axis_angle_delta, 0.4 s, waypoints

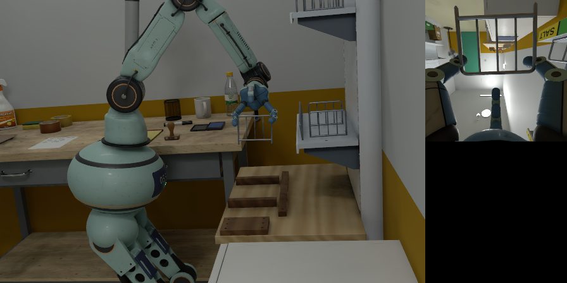R 407 -151 1058, 1 -95 -32, 87 -15 48, 93, tips 0 -64 146, 52 30 146, -34 19 146. Base. Camera 563 -1673 1337, -18 96 -23, 98 16 -9

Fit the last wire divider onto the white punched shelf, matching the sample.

position: 2.2 14.4 7.7; rotation: -1.00 -0.04 0.04 9.1; gripper: 7.9; thumb: -0.1 1.3 0.1; index: -1.2 -1.8 0.0; middle: 0.0 0.1 0.0
